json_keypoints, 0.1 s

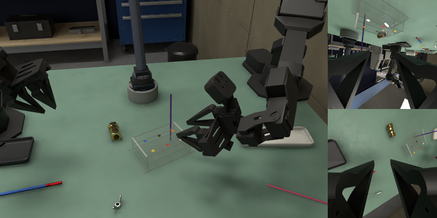R 241 -258 166, -8 45 -89, 29 87 41, 30. L 338 36 124, -65 -62 -43, 71 -71 -5, 46. Camera 831 -138 552, -79 20 -58, 25 97 -1
{"right": {"points": [250.3, -311.2, 273.1, 233.8, -279.4, 155.8, 248.2, -236.1, 176.2]}, "left": {"points": [416.8, 110.5, 175.7, 361.7, 12.2, 122.6, 314.8, 59.3, 126.0]}}

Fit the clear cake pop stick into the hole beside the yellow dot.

{"right": {"points": [234.5, -304.1, 263.6, 226.1, -287.0, 142.5, 223.7, -240.1, 159.6]}, "left": {"points": [418.2, 138.0, 185.0, 367.4, 37.4, 132.1, 318.7, 82.5, 134.9]}}
